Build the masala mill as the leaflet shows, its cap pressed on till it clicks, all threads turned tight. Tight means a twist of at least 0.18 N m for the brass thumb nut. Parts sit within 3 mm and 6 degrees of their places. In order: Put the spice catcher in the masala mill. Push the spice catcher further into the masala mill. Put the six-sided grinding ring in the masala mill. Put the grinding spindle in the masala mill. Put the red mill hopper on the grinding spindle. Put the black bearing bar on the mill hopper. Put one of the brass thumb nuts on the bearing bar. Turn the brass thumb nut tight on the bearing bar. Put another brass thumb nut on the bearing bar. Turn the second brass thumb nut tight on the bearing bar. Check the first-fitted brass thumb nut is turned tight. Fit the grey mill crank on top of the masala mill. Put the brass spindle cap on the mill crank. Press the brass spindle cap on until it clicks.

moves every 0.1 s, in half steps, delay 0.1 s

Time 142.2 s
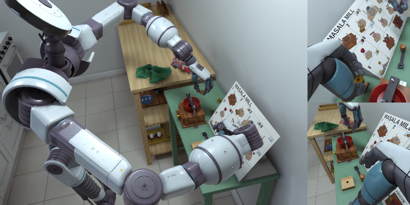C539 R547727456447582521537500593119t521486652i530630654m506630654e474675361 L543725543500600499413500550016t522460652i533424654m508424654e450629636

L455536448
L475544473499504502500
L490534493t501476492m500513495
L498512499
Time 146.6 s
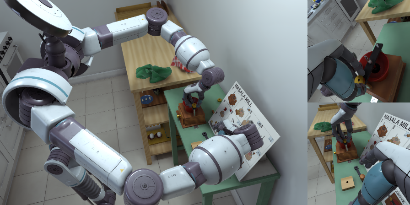C539 R547727456447582521537500593119t521486652i530630654m506630654e474675361 L533737531502600498585497448018t522462653i534424654m510424654e491639594

hold
L498498499t499489497i499505499m499505499
L498496499500496500500t500496499i500502499m500502499
L498494499500474500500t500501500i500499500m501500500
L498492499498446499500m500499500
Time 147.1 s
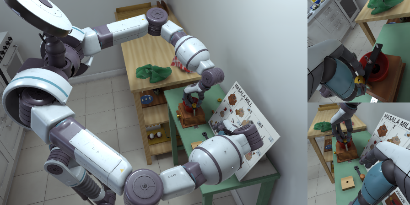C539 R547727456447582521537500593119t521486652i530630654m506630654e474675361 L533737531502600499586497449018t522463653i534424654m509424654e491639593

L500492500498418499500e479514533
L499498502496400501500t500501500i500499500m500499500e471514547
L501500503496390501500t500503500i500497500m500497500
L499502502496386501500i500497500e448516574
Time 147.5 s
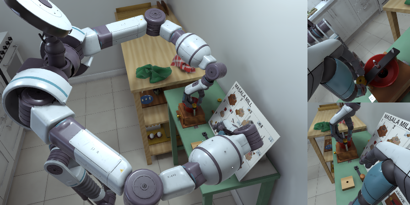C539 R547727456447582521537500593119t521486652i530630654m506630654e474675361 L533736531503600499600497497021t522464653i534422654m509423654e488641599

L499500502496386501500
L499498502494388500500m500498500e430504583
L499502502494388500500i500499500m500498500
L499500502494388498500e420492582
